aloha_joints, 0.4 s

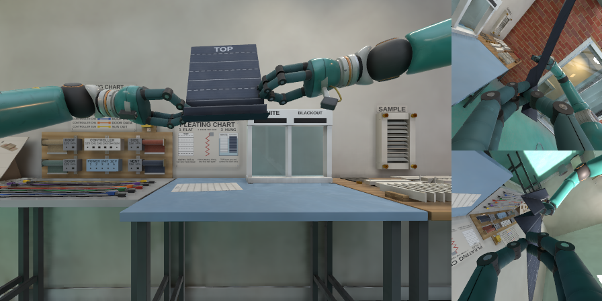R joints 111 84 -77 101 -4 32 36, 584 -91 1116, 29 94 -16, -86 33 38, 0, tips 0 -6 145, 12 6 145, -12 6 146. L joints 73 57 -19 88 -45 60 -105, 580 89 1073, 8 -99 -7, -73 -10 68, 0, tips 0 2 144, 12 -3 145, -12 -1 146. Torso joints 385. Base. Head 0 0. Camera 185 0 981, 100 0 0, 0 -100 0
[1.275, 0.987, -0.340, 1.534, -0.788, 1.051, -1.833, 0.00, 0.000, 0.002, 0.144, 0.012, -0.003, 0.145, -0.012, -0.001, 0.146, 1.939, 1.471, -1.341, 1.760, -0.079, 0.552, 0.636, 0.00, 0.000, -0.006, 0.145, 0.012, 0.006, 0.145, -0.012, 0.006, 0.146, 0.385, 0.000, 0.000, 0.000, -0.001, 0.001]

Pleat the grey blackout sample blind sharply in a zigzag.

[1.275, 1.000, -0.372, 1.524, -0.774, 1.058, -1.748, 0.00, 0.000, -0.025, 0.125, 0.012, 0.019, 0.131, -0.012, 0.024, 0.130, 2.172, 1.318, -1.658, 1.466, -0.024, 0.900, 1.386, 0.00, 0.000, 0.024, 0.123, 0.012, -0.017, 0.132, -0.012, -0.019, 0.131, 0.384, 0.000, 0.000, 0.000, -0.002, 0.001]
